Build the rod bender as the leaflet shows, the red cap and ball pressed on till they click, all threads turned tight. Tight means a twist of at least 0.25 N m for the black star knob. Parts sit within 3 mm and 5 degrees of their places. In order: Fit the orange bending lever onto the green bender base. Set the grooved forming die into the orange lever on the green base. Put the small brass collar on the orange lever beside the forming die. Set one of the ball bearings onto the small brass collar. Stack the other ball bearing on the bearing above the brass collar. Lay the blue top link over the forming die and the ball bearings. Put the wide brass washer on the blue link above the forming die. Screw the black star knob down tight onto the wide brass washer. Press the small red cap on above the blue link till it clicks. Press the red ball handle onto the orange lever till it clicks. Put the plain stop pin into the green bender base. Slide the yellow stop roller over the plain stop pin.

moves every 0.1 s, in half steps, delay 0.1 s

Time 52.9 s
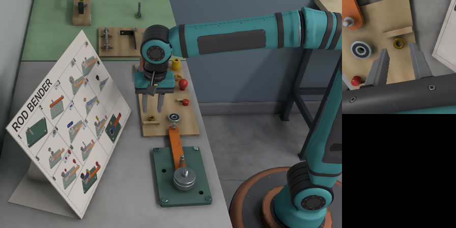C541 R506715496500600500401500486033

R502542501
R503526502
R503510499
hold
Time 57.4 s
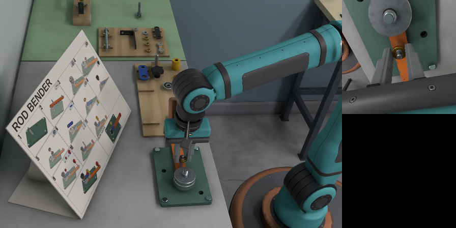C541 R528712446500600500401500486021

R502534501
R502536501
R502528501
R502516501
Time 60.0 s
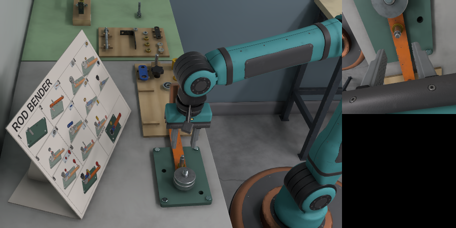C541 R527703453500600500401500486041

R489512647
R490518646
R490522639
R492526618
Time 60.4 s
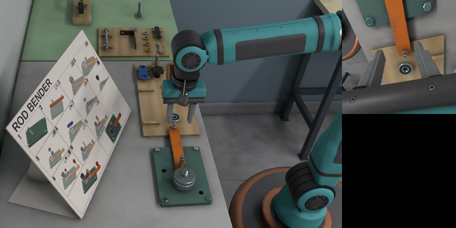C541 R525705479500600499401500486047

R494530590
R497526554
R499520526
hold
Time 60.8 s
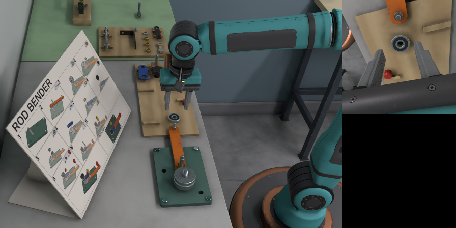C541 R524710496500600499401500486047

hold
hold
R500514500
R500530500
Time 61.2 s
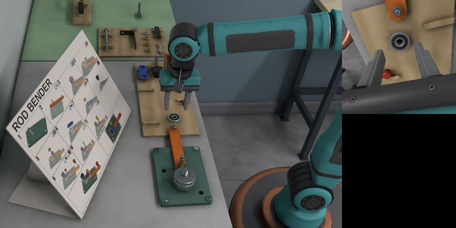C541 R524711497500600500401500486047

R500548500
R503552499
R503542499
R503526499
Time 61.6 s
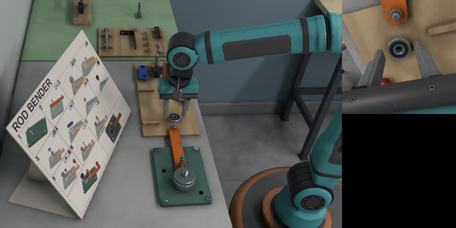C541 R523720497500600500401500486047

R502510501
hold
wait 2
R501498498500500500477
hold
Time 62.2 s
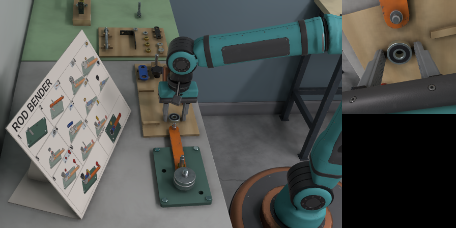C541 R523722498500600500401500486047

hold
hold
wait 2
R503480499
R503460495
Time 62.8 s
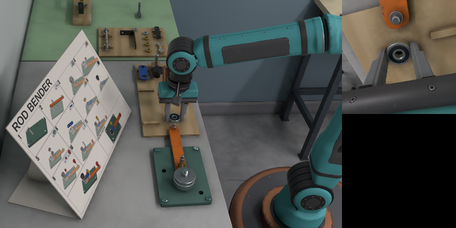C541 R523722497500600500401500486036

R505434475
R506420446
R509426409
R512444383
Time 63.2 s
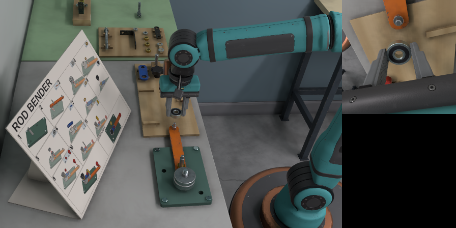C541 R524713493500600500401500486036

R515464365
R515472360
R514478362
R513484368
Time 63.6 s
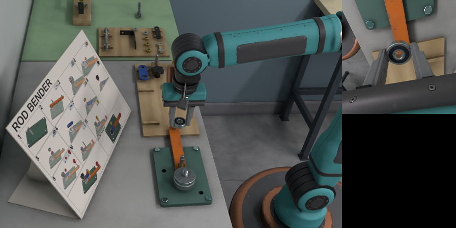C541 R526705471500600501401500486036

R512498387
R509508412
R506514448
R504512476
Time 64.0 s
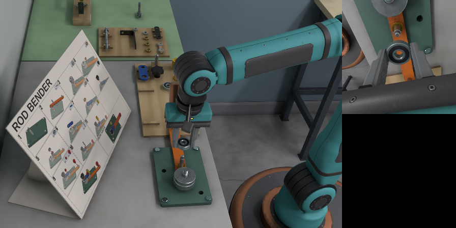C541 R528704450500600501401500486036

R503508495
hold
hold
hold
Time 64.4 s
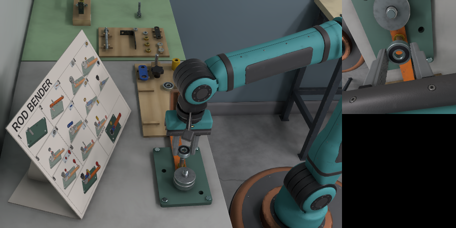C541 R528706447500600500401500486036

R502508501
R502516501
R502522501
R502522501
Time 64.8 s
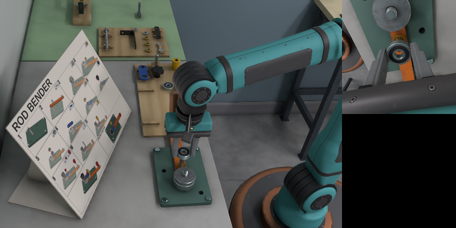C541 R528708447500600500401500486036

R502522501
R502524501
R502530501
R502536501
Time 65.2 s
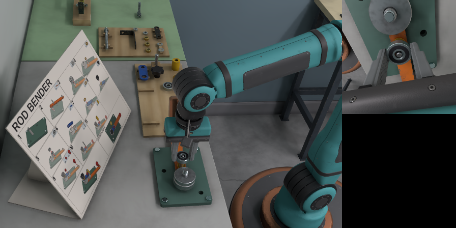C541 R528712447500600500401500486036

R502544501
R503548499
R503544499
R503536499
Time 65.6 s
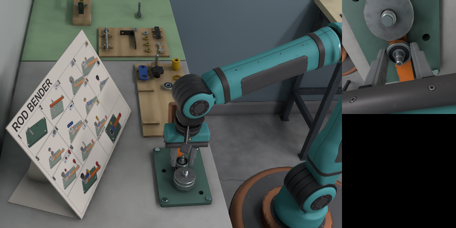C541 R528718447499600500401499486036

hold
R502522501
hold
hold
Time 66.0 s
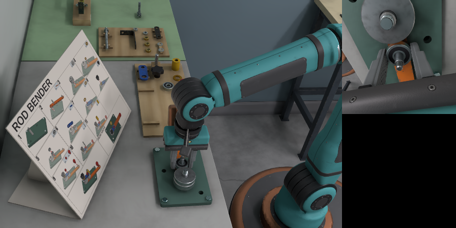C541 R528719447499600500401499486036

hold
R503508499
R503502499501500498510
R503500499500500500509
R502498501
hold
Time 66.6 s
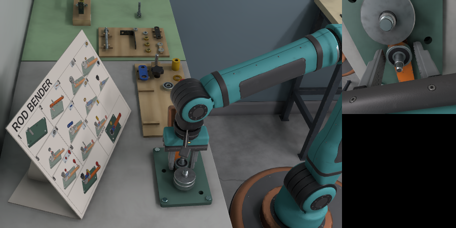C541 R528720447500600500401500486045

hold
hold
R502480501
R503460499
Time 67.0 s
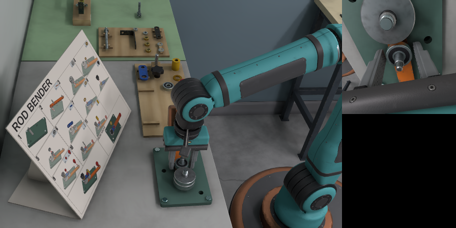C541 R528719447500600500401500486045

R503438499
R502428504
R500428522500496500500
R496436548500492500500
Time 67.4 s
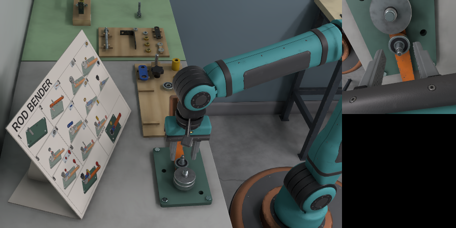C541 R528709447499600500401499486045

R493458585500488500500
R489478616500484500500
R487494636500480500500
R486500645502476501503
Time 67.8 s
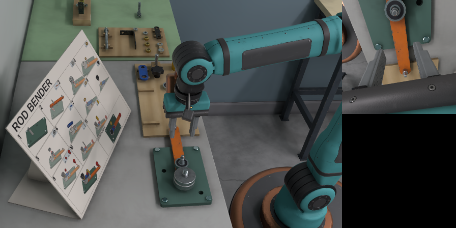C541 R526702463500600499402500478045

R486504648503476499500
R486506648503474499500
R486506648503474499500
R486506648502474501500
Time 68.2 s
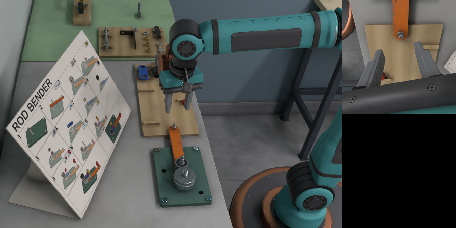C541 R523703489500600499407500463048

R486506648502474501500
R485506647502476501500
R487508644502478501500
R487512636503480499500
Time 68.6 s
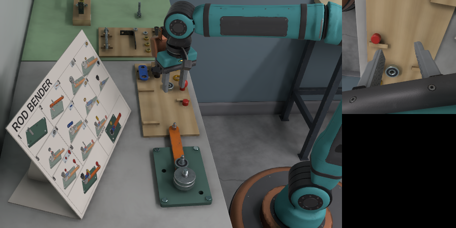C541 R521704515500600499414499449048

R490520614503486499500
R491524588503490499500
R497524551
R500516524
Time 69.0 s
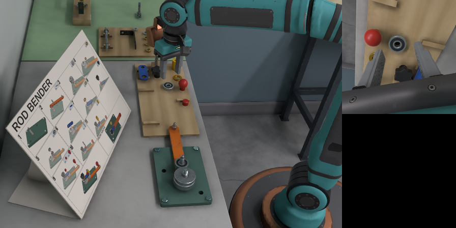C541 R519708535500600499419500442048

R501508506
R500502500502500501500
hold
hold
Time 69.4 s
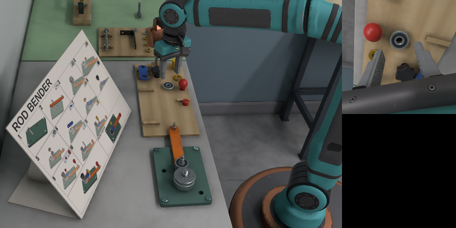C541 R518710537500600500419500441048

hold
R503516499
R503534499
R503554499
R501560498
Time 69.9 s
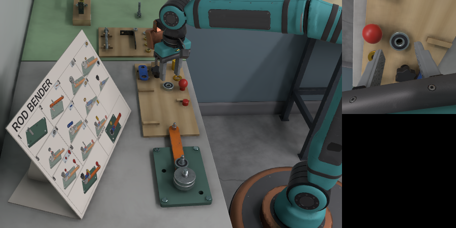C541 R519712537500600500419500441048

R501550498
R503532499
R503512499
hold
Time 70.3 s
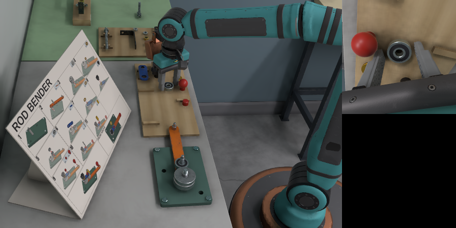C541 R518722537500600500419500441048

hold
hold
R501498498500500500476
hold
hold
